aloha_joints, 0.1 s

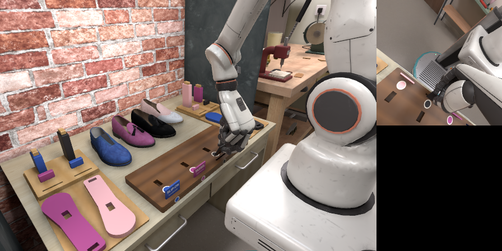R joints 16 10 137 -16 59 145, 368 -93 78, 35 11 -93, -94 -1 -35, 0, tips 21 57 176, 33 78 178, 8 77 178, -14 61 79, -31 60 72. Torso joints 508. Base. Camera 28 453 495, 60 -64 -48, -73 -68 0
[0.279, 0.169, 2.388, -0.280, 1.038, 2.525, 0.00, 0.021, 0.057, 0.176, 0.033, 0.078, 0.178, 0.008, 0.077, 0.178, -0.014, 0.061, 0.079, -0.031, 0.060, 0.072, 0.508, 0.000, 0.000, 0.000]

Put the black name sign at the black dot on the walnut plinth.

[0.276, 0.170, 2.387, -0.286, 1.039, 2.528, 0.00, 0.022, 0.075, 0.170, 0.031, 0.070, 0.175, 0.008, 0.067, 0.173, -0.014, 0.062, 0.079, -0.031, 0.060, 0.072, 0.508, 0.000, 0.000, 0.000]
